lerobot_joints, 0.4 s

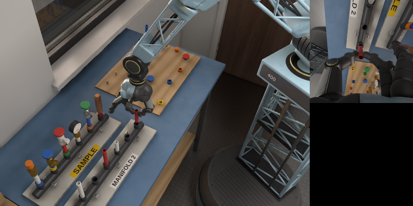R joints 15 45 -22 112 32 27 -5, 583 -334 157, 2 -4 -100, 57 -82 4, 8, tips 0 -18 175, 30 95 176, 0 13 177, -30 94 176. Torso joints 710. Base. Camera 1024 362 1154, -40 -52 -75, -81 59 2
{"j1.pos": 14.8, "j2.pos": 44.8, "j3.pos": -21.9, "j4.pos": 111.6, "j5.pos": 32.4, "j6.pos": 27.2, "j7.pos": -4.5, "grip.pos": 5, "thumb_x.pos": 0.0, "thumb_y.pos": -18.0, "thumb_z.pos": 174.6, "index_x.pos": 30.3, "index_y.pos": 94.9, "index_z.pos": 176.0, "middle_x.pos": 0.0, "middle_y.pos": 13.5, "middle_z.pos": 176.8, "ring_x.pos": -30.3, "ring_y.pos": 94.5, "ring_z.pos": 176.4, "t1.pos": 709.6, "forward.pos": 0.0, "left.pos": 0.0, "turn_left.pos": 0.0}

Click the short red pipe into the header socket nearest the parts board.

{"j1.pos": 15.3, "j2.pos": 45.5, "j3.pos": -21.4, "j4.pos": 111.3, "j5.pos": 32.7, "j6.pos": 26.7, "j7.pos": -4.8, "grip.pos": 0, "thumb_x.pos": 0.0, "thumb_y.pos": 8.8, "thumb_z.pos": 160.9, "index_x.pos": 30.3, "index_y.pos": 95.7, "index_z.pos": 175.9, "middle_x.pos": 0.0, "middle_y.pos": -26.3, "middle_z.pos": 152.3, "ring_x.pos": -30.3, "ring_y.pos": 95.1, "ring_z.pos": 176.1, "t1.pos": 709.6, "forward.pos": 0.0, "left.pos": 0.0, "turn_left.pos": 0.0}
